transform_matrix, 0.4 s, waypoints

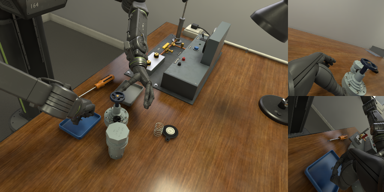R 496 -257 29, 0 0 -100, -22 98 0, 0, tips 15 32 90, 16 43 91, 5 37 55, -8 35 49, -18 34 45. L 615 -137 107, -2 -88 -47, -100 2 0, 81, tips 13 10 103, 18 -89 104, 3 -90 105, -11 -90 102, -24 -88 86. Camera 840 -581 566, -29 69 -67, 87 49 12
right matrix: -0.976 -0.219 -0.002 0.496 -0.219 0.976 0.001 -0.257 0.001 0.001 -1.000 0.029; gripper: 0.000; thumb: 0.015 0.032 0.090; index: 0.016 0.043 0.091; middle: 0.005 0.037 0.055; ring: -0.008 0.035 0.049; little: -0.018 0.034 0.045
left matrix: -0.010 -1.000 -0.018 0.615 -0.470 0.021 -0.882 -0.137 0.883 0.000 -0.470 0.107; gripper: 0.081; thumb: 0.013 0.010 0.103; index: 0.018 -0.089 0.104; middle: 0.003 -0.090 0.105; ring: -0.011 -0.090 0.102; little: -0.024 -0.088 0.086

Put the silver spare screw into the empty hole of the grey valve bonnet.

right matrix: -0.976 -0.220 -0.003 0.496 -0.220 0.976 0.002 -0.256 0.003 0.002 -1.000 0.040; thumb: 0.015 0.035 0.089; index: 0.017 0.041 0.089
left matrix: -0.009 -1.000 -0.019 0.615 -0.470 0.021 -0.882 -0.137 0.882 0.000 -0.471 0.107
